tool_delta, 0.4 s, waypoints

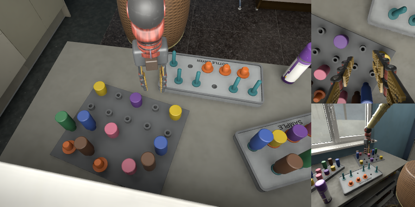R -30 546 395, 0 100 0, 100 0 8, 43. Base. Camera 711, -4 86 51, 100 4 0

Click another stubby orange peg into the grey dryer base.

R390394497501499513500 B500500500
